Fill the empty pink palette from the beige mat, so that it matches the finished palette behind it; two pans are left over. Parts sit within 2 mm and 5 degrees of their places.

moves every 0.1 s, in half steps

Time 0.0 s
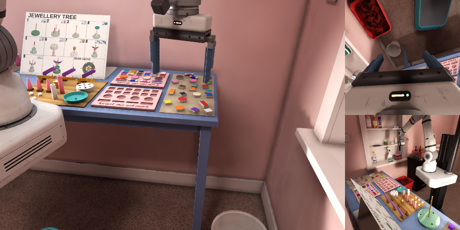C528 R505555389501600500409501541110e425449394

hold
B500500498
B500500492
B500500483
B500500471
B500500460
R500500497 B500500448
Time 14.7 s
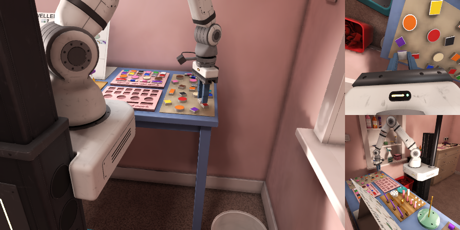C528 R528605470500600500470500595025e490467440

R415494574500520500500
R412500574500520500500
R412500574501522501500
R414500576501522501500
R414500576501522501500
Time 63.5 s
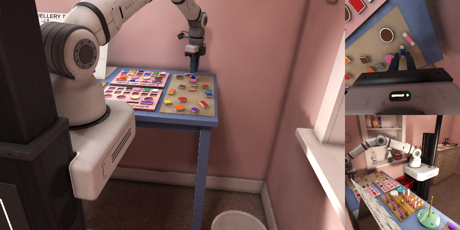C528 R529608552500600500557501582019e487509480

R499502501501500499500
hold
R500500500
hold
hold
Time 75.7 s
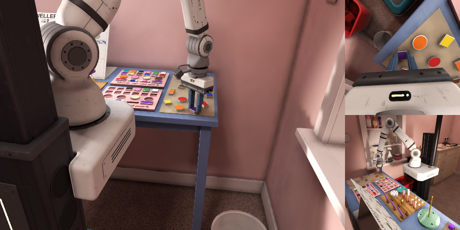C528 R523614466500600500432500574025e493471442

R500490500
R497480500
R489466503500496500500
R475460510500492500500
R449462524500486500500
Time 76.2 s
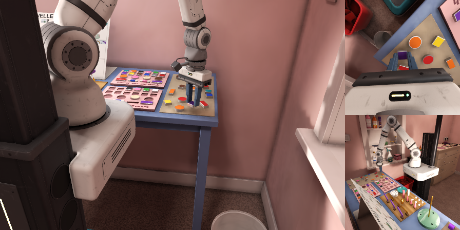C528 R520608467500600500430500571025e489467440

R421472537500482500500
R401484545500480500500
R392494548500478500500
R390498551500478500500
R390500551500478503500
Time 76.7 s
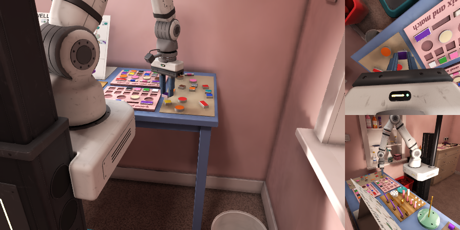C528 R494605479501600500418501558025e473462445

R390500551500478503500
R390500551501478501500
R388500553500478500500
R388500553501478501500
R390500551501478501500
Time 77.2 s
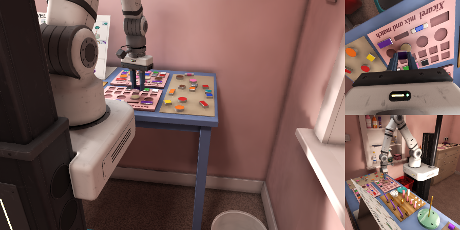C528 R467605491501600500409501541025e457462453

R390500551501478501500
R392502551499478501500
R399504549499478501500
R417506541500478503500
R435508530501478501500
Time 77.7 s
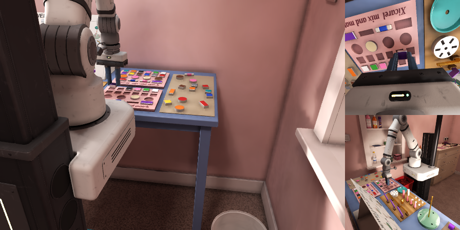C528 R442605502500600500403500523025e442464459

R459512519501482501500
R477514511500486500500
R490512505500490500500
R497508503
hold
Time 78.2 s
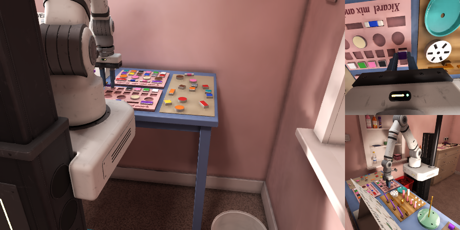C528 R438608504500600500401500514025e438467462

hold
hold
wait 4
R500506500
R499510501
R499516501
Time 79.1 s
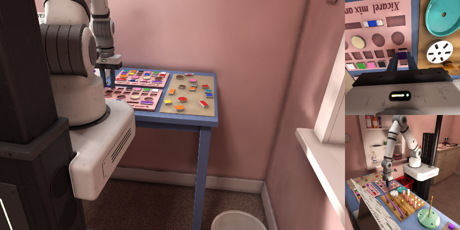C528 R438610505500600500401500514025e438468463

R499516501
R500514500
R500510500
R501508499
R501506499
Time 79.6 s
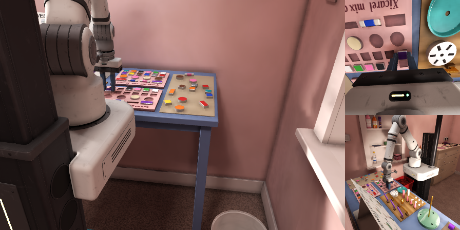C528 R438613505500600500401500514025e438470465

R500506500
R500508500500500500510
R500506500500500500504
hold
hold
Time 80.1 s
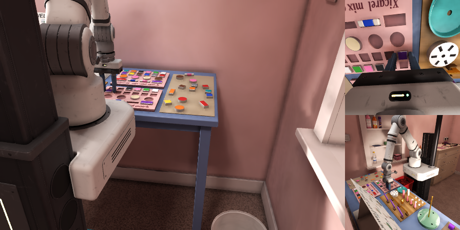C528 R438614505500600500401500514029e438470466

hold
hold
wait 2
R500490500
R501480501
R510466504
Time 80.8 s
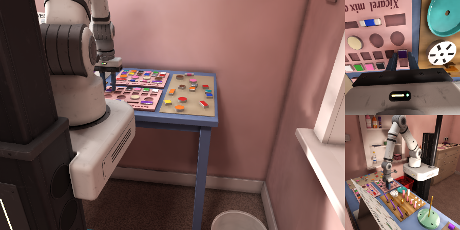C528 R438612505500600500401500514029e438469465

R525460509
R551462518
R574472529500500500514
R594486536
R601496540
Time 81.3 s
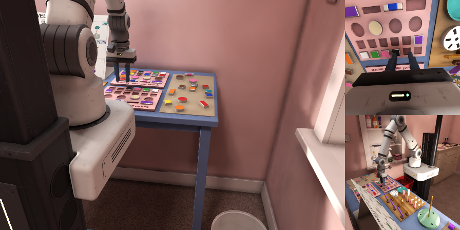C528 R454605511500600500401500514036e446467462

R606500541500500500500
R606500541
R606500541
R606500541
R606500541
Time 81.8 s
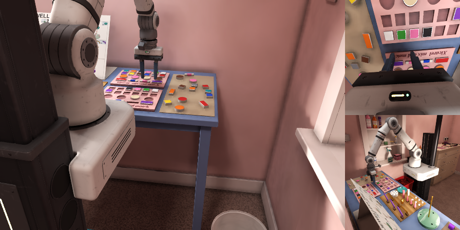C528 R481605521500600500401500514043e461473466

R606500541
R604500542
R606500541
R604500540
R604502540
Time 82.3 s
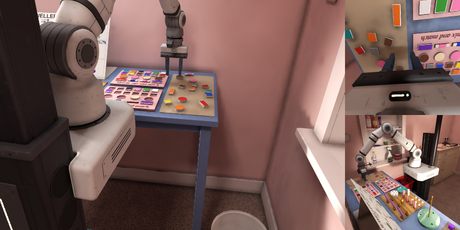C528 R507605532500600500401500514043e474482470

R601506540
R594510536
R577512528
R556514521
R532512512
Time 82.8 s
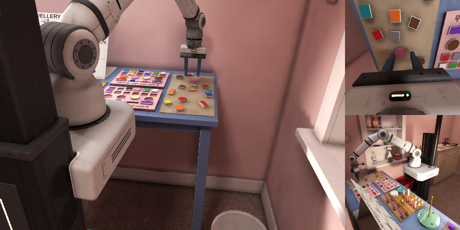C528 R526607539500600500401500514043e485495474

R516508506
hold
hold
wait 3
R499508501
R499516501
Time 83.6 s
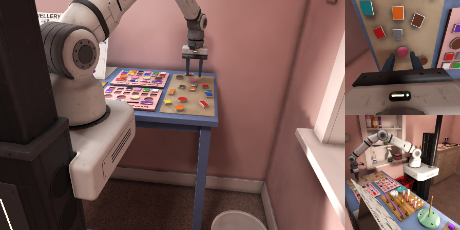C528 R527608540500600500401501514043e486498474

R499522501
R500522500
R500520500
R500516500
R500510500
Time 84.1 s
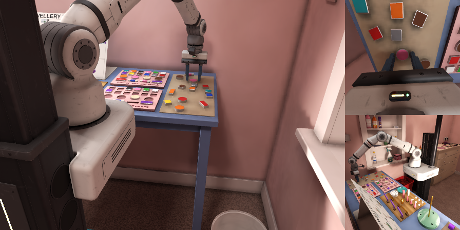C528 R527614540500600500401500514043e487501476

hold
hold
R500500500501500501487
hold
R501500499500500500500
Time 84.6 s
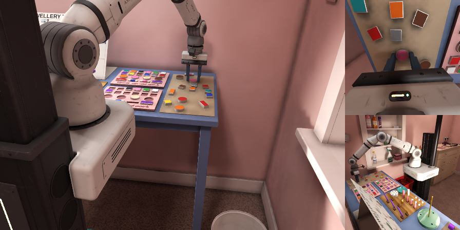C528 R527614540500600500401500514035e487501476

hold
hold
R499500499500500500494
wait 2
R500490500
R499480499
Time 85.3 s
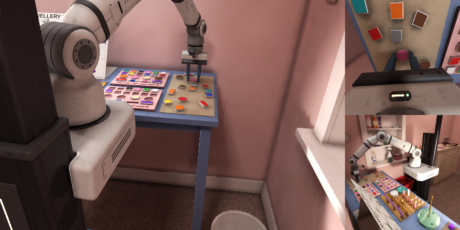C528 R527613540500600500401500514035e487501476

R490466493
R476460484
R453460471
R430470456
R412482445
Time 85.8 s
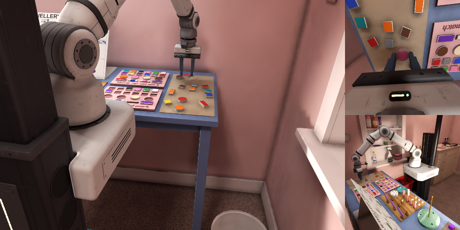C528 R517605533501600500401500514035e482489471

R405492439
R403498437
R402500436
R402500436
R402500436
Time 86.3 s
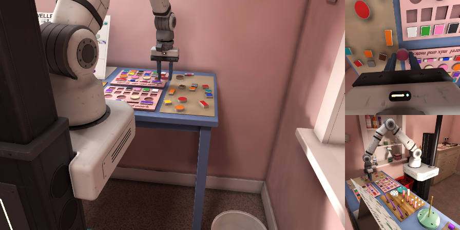C528 R492605518501600500401500514035e470475465

R402498436
R402498439
R403498437
R403500437
R405500439
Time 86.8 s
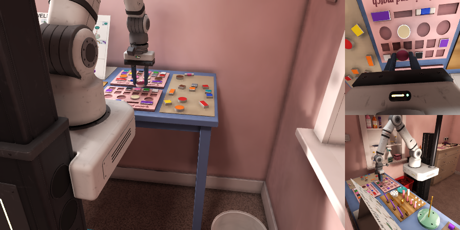C528 R468605502500600500401500514035e457466458

R411502444
R427504453
R444508463
R465512476
R479514487
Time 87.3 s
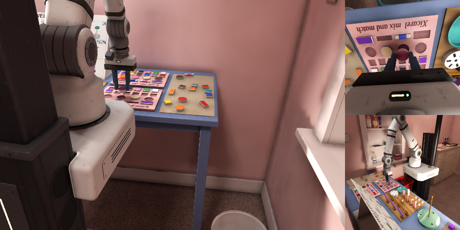C528 R453607492500600500401500514035e448462456

R491512495
R497508497
hold
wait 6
R500504500
R500510500
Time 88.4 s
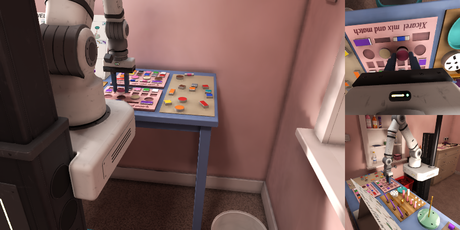C528 R452609492500600500401500514035e448463457

R501516501
R501518501
R500516500
R500510500
R500506500
